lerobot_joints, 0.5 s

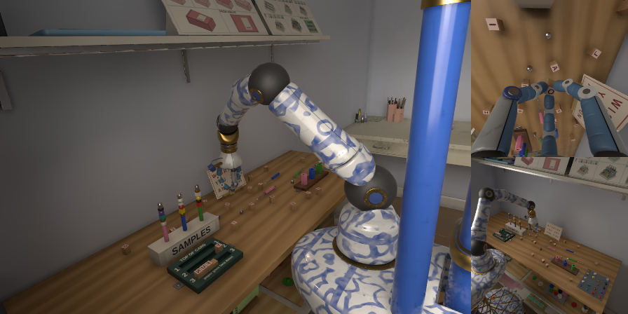R joints -30 38 -49 97 32 53 2, 560 -53 101, 10 -5 -99, 85 -52 11, 14, tips 0 -12 146, 14 8 146, -15 8 146. Torso joints 476. Base. Camera -119 652 546, 64 -70 -32, -75 -65 -9
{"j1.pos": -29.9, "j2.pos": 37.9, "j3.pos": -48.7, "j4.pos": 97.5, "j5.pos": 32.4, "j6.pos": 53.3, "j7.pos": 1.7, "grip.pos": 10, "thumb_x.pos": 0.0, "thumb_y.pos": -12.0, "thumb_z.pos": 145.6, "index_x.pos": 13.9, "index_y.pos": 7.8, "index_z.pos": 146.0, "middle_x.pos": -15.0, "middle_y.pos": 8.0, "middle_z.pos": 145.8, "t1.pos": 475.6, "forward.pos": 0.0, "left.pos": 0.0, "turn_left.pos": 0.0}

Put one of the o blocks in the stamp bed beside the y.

{"j1.pos": -34.1, "j2.pos": 36.9, "j3.pos": -50.9, "j4.pos": 99.3, "j5.pos": 32.0, "j6.pos": 53.5, "j7.pos": 8.5, "grip.pos": 0, "thumb_x.pos": 0.0, "thumb_y.pos": -8.2, "thumb_z.pos": 143.8, "index_x.pos": 0.9, "index_y.pos": 4.7, "index_z.pos": 140.0, "middle_x.pos": -2.1, "middle_y.pos": 4.8, "middle_z.pos": 139.8, "t1.pos": 475.6, "forward.pos": 0.0, "left.pos": -0.3, "turn_left.pos": 0.0}
